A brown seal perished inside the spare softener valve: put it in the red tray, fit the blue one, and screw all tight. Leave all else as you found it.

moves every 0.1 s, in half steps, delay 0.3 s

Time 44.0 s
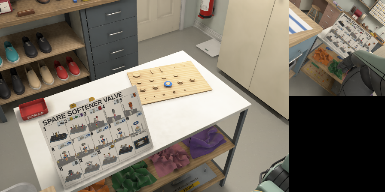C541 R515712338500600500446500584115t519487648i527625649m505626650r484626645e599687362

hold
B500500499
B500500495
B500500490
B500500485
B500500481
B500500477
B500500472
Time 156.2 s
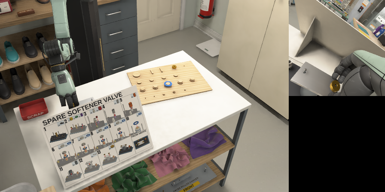C541 R417724489501600500530500404034t519529648i531583650m508583650r487548579e388710588

R501498498500578503500
R500500500500578503500t500501500i500498500m500498500
R501498498500574503500t500505500i500494500m500494500
R503498500500562503500t500508500i500491500m500491500
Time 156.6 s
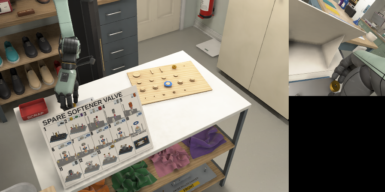C541 R417724489501600500470500405034t519529648i531583650m508583650r487548579e396710590

R500498500500538503500t500510500i500495500m500495500
R500500500502508501500t500503500i500495500m500495500
R500500500500466500500t500499500i500498500m500499500
R499500502500432500500t501506498i499495498m500495498r500500499
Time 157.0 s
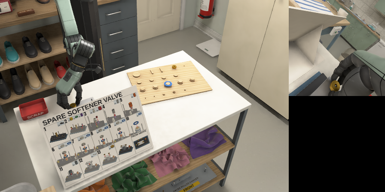C541 R417724489500600499428500431023t520535648i531576650m508577650r487548579e405704585

R499500502500420500500t501514496i498492498m500493497r500500496
R500500500500418500500t501518494i498490496m500491496
R500500500500418500500r500500496
R499500502500420497500t501518495i499489497m500491497r500500497
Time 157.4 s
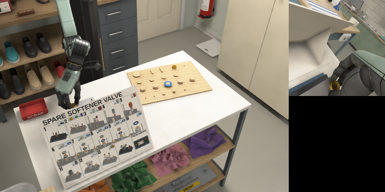C541 R417724489500600500453500412020t520536648i531575650m508575650r487548579e402707587

R499500502500420497500r500500497
R500500500500420497500i498490497r500501497
R500500500501420498500r500501497
R500500500501420498500
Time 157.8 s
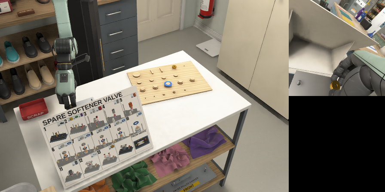C541 R417724489500600500513500401018t520537648i531574650m508575650r487548574e393711590

R498500499501420498500r500501497
R498500499501420498500
R498500499501420498500
R498500499501418498500r500502499
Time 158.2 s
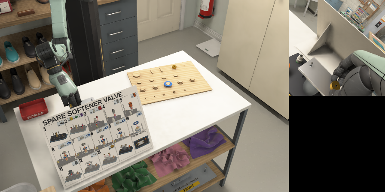C541 R417724489499600500568500427018t519537648i531574650m508574650r487549571e386707584

R500500500501422498500
R500500500500428500500
R500500500500438500500t501513496i499494498m500494497
R500500500503460500500t500504499i500498499m500498499r500499500
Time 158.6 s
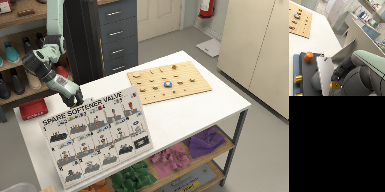C541 R417724488500600499598500481018t519537648i531574650m508574650r487551568e382697572

R500500500502484501500t500499500i500501500m500501500
R500498500500496500500
Rt500499500i500501500m500501500
R500500500500500500500i500501500m500501500
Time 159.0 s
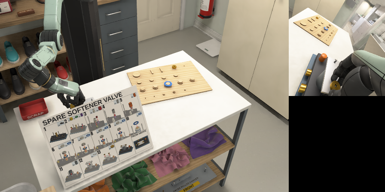C541 R417724488500600500598500519020t519536648i531575650m508575650r487551568e383684562

Rt500497500i500503500m500503500
Rt500494500i500507500m500508500r500499504
R500500500500502500500t500494500i500506500r500499506
R500500500500524500500t500497500m500504500r500499506
R499500502500550500500r500499507
